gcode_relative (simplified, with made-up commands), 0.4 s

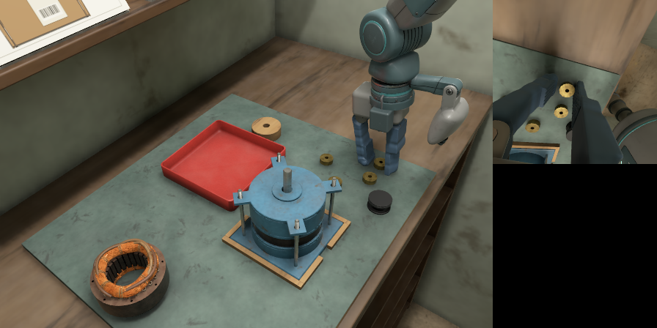R 355 -425 24, -12 5 -99, -92 38 13, 30. Camera 412 180 545, 25 -70 -66, -96 -28 -6

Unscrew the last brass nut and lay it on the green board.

G91 G1 X8.6 Y14.8 Z38.6 A1.3 B-1.0 C-6.6 S30.7
